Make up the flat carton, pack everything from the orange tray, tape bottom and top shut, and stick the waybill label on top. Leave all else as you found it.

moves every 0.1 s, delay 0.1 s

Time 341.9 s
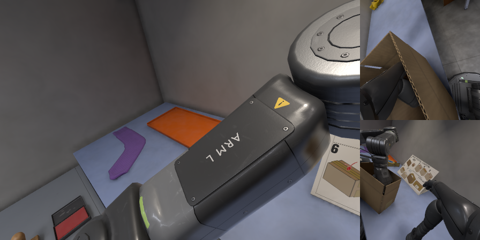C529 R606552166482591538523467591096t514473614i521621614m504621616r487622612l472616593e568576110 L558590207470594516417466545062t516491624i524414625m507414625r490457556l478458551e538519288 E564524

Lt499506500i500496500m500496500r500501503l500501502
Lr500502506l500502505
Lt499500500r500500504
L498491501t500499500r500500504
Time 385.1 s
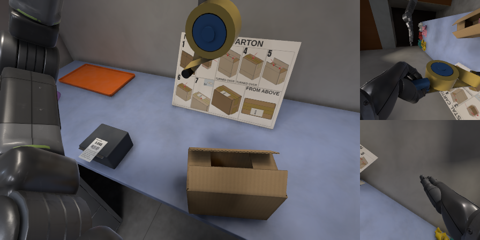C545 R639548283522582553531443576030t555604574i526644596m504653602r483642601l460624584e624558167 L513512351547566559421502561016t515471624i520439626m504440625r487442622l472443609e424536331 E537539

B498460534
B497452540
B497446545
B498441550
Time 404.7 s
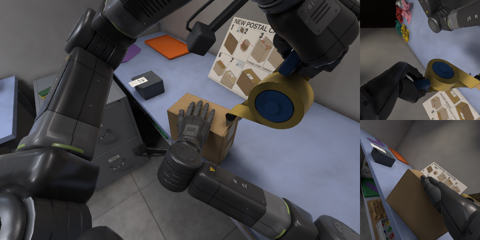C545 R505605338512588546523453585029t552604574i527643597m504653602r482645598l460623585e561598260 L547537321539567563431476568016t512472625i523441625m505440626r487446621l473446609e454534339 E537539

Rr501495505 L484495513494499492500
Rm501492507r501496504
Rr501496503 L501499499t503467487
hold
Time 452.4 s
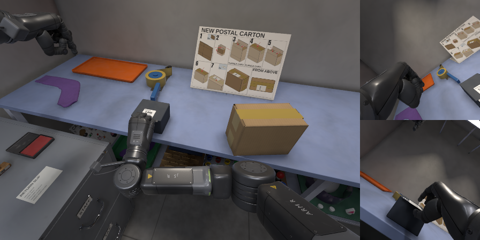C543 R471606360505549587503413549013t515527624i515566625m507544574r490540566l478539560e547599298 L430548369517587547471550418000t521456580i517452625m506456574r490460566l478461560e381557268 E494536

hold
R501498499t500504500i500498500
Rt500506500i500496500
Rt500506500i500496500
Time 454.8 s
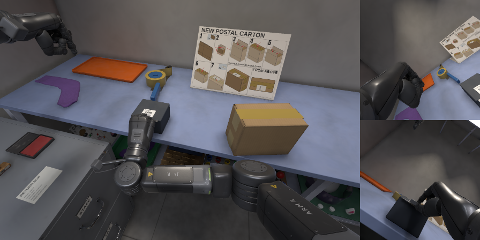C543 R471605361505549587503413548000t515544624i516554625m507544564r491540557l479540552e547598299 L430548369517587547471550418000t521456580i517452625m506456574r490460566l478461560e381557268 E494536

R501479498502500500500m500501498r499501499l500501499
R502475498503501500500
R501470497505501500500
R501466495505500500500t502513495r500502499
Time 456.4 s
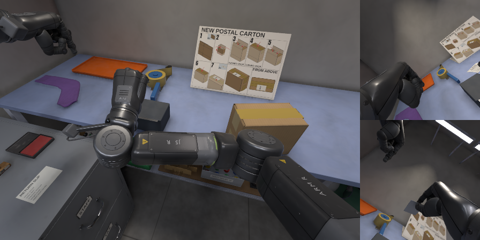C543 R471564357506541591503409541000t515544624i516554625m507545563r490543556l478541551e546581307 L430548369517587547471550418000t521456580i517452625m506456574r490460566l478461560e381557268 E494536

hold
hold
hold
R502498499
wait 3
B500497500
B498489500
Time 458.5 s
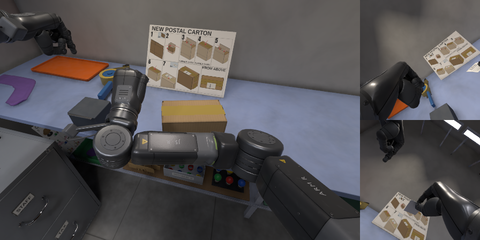C543 R471564357505541591503409541000t516543624i516554625m507545563r490543556l478542551e545581307 L429547369517587547471550418000t521456580i517452625m506456574r490460566l478461560e379557268 E494536

B497483499
hold
hold
hold
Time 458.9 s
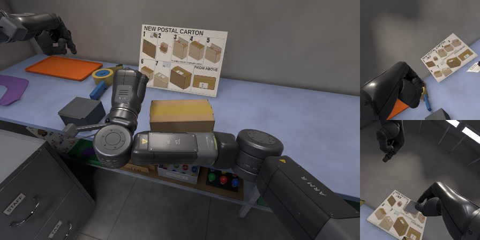C543 R471564357506541591503409541000t516543624i516554625m507545563r490543556l478542551e546581307 L429548369517587547471550418000t521456580i517452625m506456574r490460566l478461560e380557268 E494536

hold
hold
hold
hold
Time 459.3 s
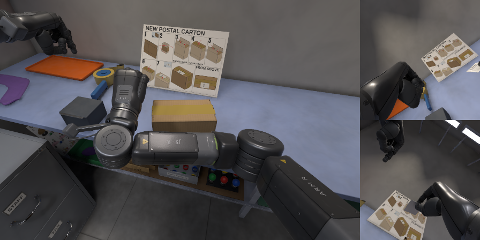C543 R471564357506541591503409541000t516543624i516554625m507545563r490543556l478542551e546581307 L430548369517587547471550418000t521456580i517452625m506456574r490460566l478461560e380557268 E494536

hold
R510491503489497494500
R520484506478494488500
R526479505473490484500e526475510
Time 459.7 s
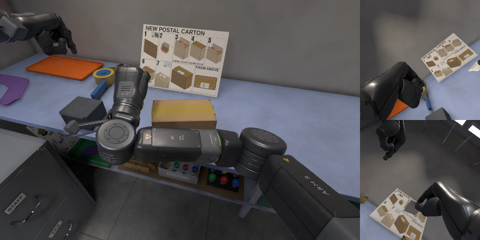C543 R476561358506557582491419558000t516543624i516554625m507545563r490543556l478542551e550578308 L430548369517587547471550418000t521456580i517452625m506456574r490460566l478461560e381557268 E494536

R523482501474487484500e525474508 L503498499
R521483499476483484500
R519485497477480485500
R519488494479476486500
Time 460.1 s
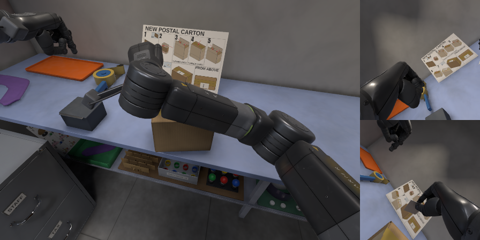C543 R483557358505578563463443574000t516543624i516554625m507545563r490543556l478542551e560569311 L430548369517587547471550418000t521456580i517452625m506456574r490460566l478461560e381557268 E494536

R518491493482474489500
R517493492483472492500
R516496492484471494500
R515498492486470498500
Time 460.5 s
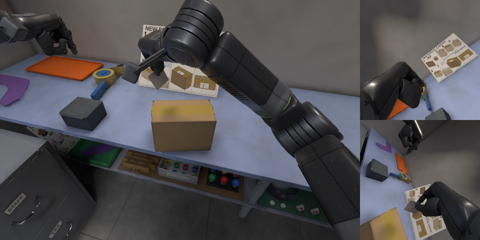C543 R489555354495591540427469561000t516543624i516554625m507545563r490543556l478542551e570565310 L430548369517587547471550418000t521456580i517452625m506456574r490460566l478461560e380557268 E494536

R515501492487469502500 L504500498500501500500
R515503493487469506500 L519506493499505501500
R515505495488470509500 L535513487498510502500
R516508496489471513500 L545517484497513502500
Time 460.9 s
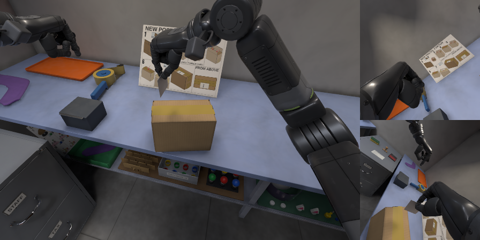C543 R494556351477595521411471535000t516543624i516554625m507545563r490543556l478542551e577570308 L436551367519587545465549420000t521456580i517452625m506456574r490460566l478461560e381558268 E494536

R516510497490472517500 L546518483497514502500
R517512498491475521500 L546517483497514502500
R517514499492477524500 L546517483498515502500
R518515500493481526500 L546518483497515502500
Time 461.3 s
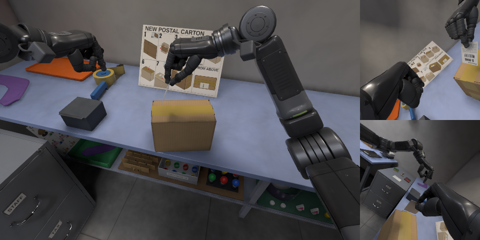C543 R499560349448585496415448508000t516543624i516554625m507545563r490543556l478542551e578582304 L455558360524590537449544427000t521456580i517452625m506456574r490460566l478461560e384561272 E494536

R519516501495484528500 L545518484497514502500e512505513
R521518501496488530500 L545518484497514502500e513504514
R522519501496491531500 L545517483498514502500
R523519502497494533500 L545518483497514502500
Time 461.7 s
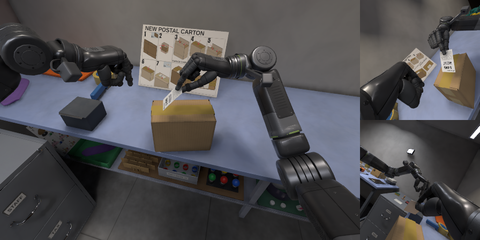C543 R506566349420557480442418498000t516543624i516554625m507545563r490543556l478542551e575597298 L473566353528592529434540437000t521456580i517452625m506456574r490460566l478461560e389563277 E494536

R522518502497496531500 L542516485497513501500
R514512501498498520500 L527510490498508501500
L511503495
R499499498
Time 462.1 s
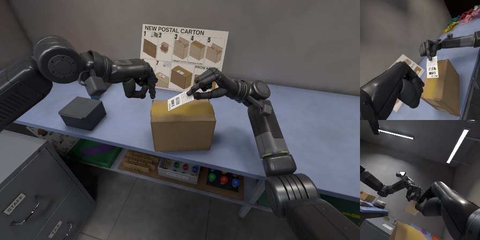C543 R512570350408530476469405499000t516543624i516554625m507545563r490543556l478542551e570605293 L484571348529593522426537444000t521456580i517452625m506456574r490460566l478461560e394565281 E494536

hold
hold
R500499499500500500500
hold
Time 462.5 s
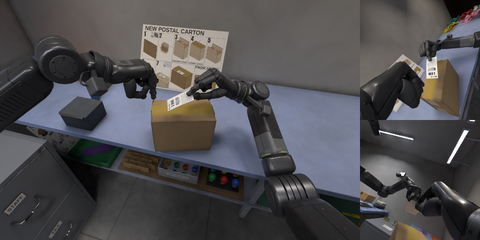C543 R511570350408530476469405499000t516543624i516554625m507545563r490543556l478542551e570605294 L484571348530593522426537444000t521456580i517452625m506456574r490460566l478461560e394565282 E494536

hold
hold
L500498498
R499498499
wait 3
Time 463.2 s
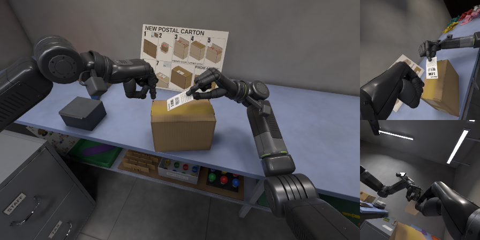C543 R511570350408530476469405499000t516543624i516554625m507545563r490543556l478542551e570605294 L484570348530593522426537444000t521456580i517452625m506456574r490460566l478461560e394565281 E494536

R502507502498501500500t503516493i504481491m500500501 L513502502
R504516505495503499500t505529485i507469482r500500501l501499501 L526505505
R505520506495503498500t506539476i509461473 L532509506
R505517505497502497500t507539476 L530511504
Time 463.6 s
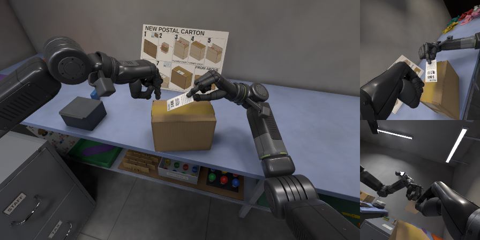C543 R512575352407530477468405504000t516544624i516553625m507545563r490543556l478542551e571606292 L491572350530593522426537444000t521456580i517452625m506456574r490460566l478461560e400566286 E494536

R503514502499501494500r500500499l500500499 L526513501
R501512499500501491500i510460472m500500499 L522513500501499499500
R500510498500500488500 L518512500
R501508499500500486500t505529484i507468481 L515511500e509503505
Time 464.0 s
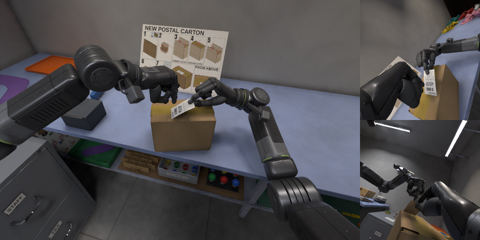C543 R513581353410538478460409506000t515545624i516553625m507545563r490543556l478541551e573606292 L501578351530593523426538444000t521456580i517452625m506456574r490460566l478461560e405569289 E494536

R501504500501500490500t501511496i502488495m500500501 L509506500
Rt500499500i500501500
Rt500499500i500501500
Rt500498500i500502500
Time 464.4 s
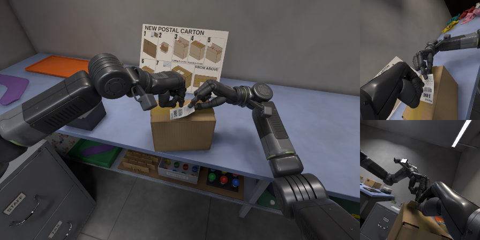C543 R513583353415548478450414506000t515543624i516555625m507545564r490543556l478541551e575604293 L504580351530593523427538444000t521456580i517452625m506456574r490460566l478461560e406569289 E494536

Rt500498500i500502500
Rt500493500i499506500m500499501r500499502l500500501
Rt500487500i499508500m500499505r500499504l500499503
Rt500486500i499505500m500500505l501498504
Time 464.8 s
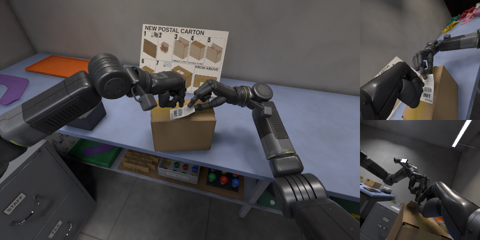C543 R513583353415548478450414506001t515536624i516561625m507544566r490542558l478541552e575604293 L504580351530593523427538444000t521456580i517452625m506456574r490460566l478461560e406569289 E494536

Rt500489500m500500503r500499506l500499504
Rt500493500i500501500m500500502l500500502 L500500499
Rm499500502r500499505l500500502 L503504499
Rt501498500r500500502 L506509499
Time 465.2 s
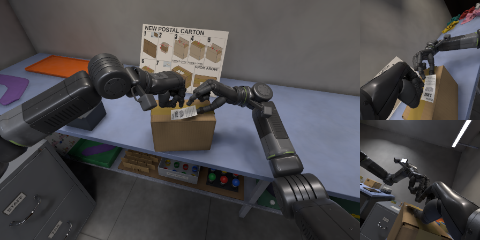C543 R513583353415548478450414506012t515527624i515563625m507544569r490541563l478540556e575604293 L504580351530593523427538444000t521456580i517452625m506456574r490460566l478461560e407569289 E494536

Rt501499500m500500502r500500502l501500502 L506512499
Rt501500501m500500502 L504512499
Rt501500501m500500502l500500502 L502512499
Rt500501501m500500502 L501511499
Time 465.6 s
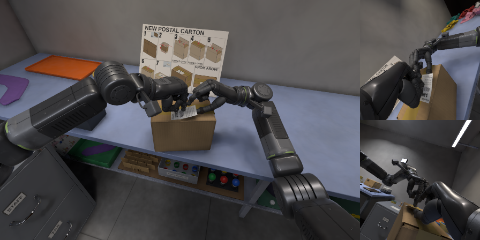C543 R513583353415548478450414506011t515527624i516563625m506544572r490540566l479540558e575604293 L506585351530593523427538444000t521456580i517452625m506456574r490460566l478461560e408572289 E494536

Rt500501500m500500502 L500507499i500501500
Rt500502500i499501500l501499501
hold
Rt501503500
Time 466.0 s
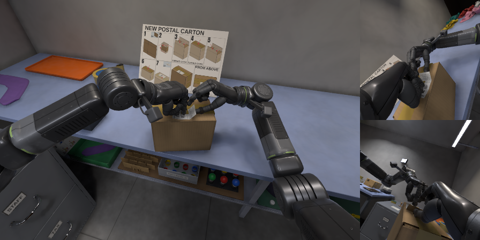C543 R513583353415548478450414506011t515528625i515563625m506544574r490540566l479539560e575604293 L506587351530592523427538444000t521456580i517452624m506456574r490460566l478461560e408573289 E494536

hold
hold
R501498499t500502500
R503498499 Li500499500
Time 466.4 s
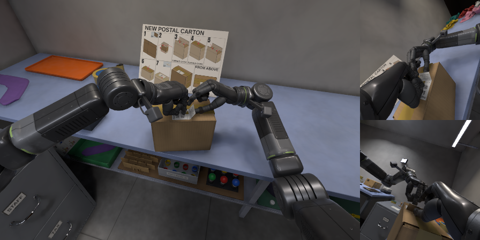C543 R513583353415548478450414506009t515530625i515563625m506544574r490540566l479539560e575604293 L506587351530592523427538444000t521456580i517453624m506456574r490460566l478461560e408573289 E494536

R504497499
R504497499
Rt501504499 Li500499500
hold
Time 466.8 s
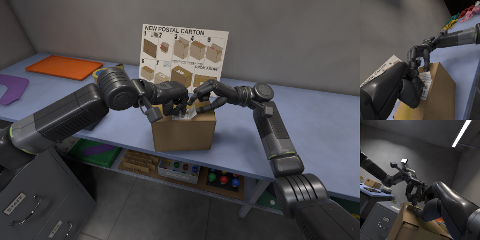C543 R514583353415548478450414506011t515528625i515564625m506544574r490540566l479539560e575604293 L506587351530592523427538444000t521456580i517453624m506456574r490460566l478461560e408573289 E494536

Rt501505498
R502498499
R503498499
R505498499
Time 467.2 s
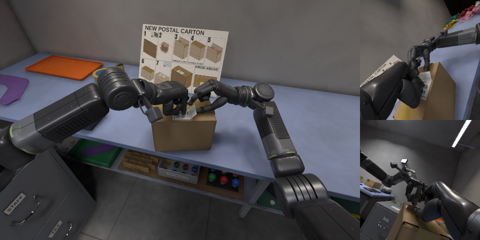C543 R515583353415548478450414506009t515530624i515564625m506544574r490540566l479539560e576604293 L506587351531592523427538444000t521456580i518453624m506456574r490460566l478461560e408573289 E494536

R507498500t501504499
R508498500
R509498500
R511498499 Li499498501
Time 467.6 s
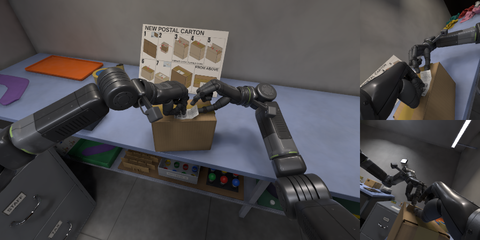C543 R518583353415548478450414506007t515531624i515564625m506544574r490540566l479539560e577604293 L506587351531592523427539444000t521456580i518453624m506456574r490460566l478461560e408573289 E494536

R514498500
R514498500 Li499496501
R510498500t500501500
R504499499t500498500
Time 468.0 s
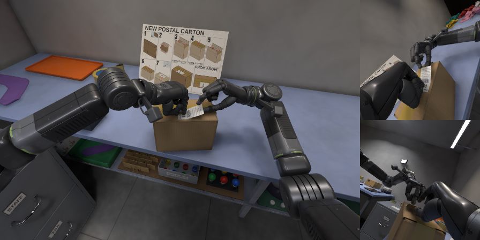C543 R522583353415548478450414506005t516533623i515564625m506544574r490540566l479539560e579603293 L506587351530592523427538444000t521456580i517452625m506456574r490460566l478461560e408573289 E494536

Rt499497501 Li499496501
hold
hold
Li499496501
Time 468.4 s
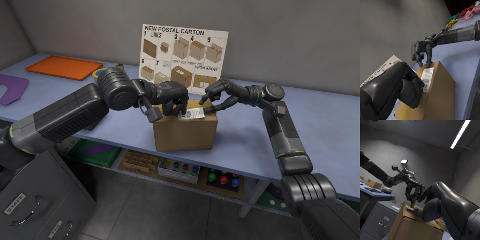C543 R523583353415548478450414506008t515531624i515564625m506544574r490540566l479539560e579603293 L506587351530592523427538444000t521456580i517452625m506456574r490460566l478461560e408573289 E494536

L500501499
R499499499
hold
R499499500
hold
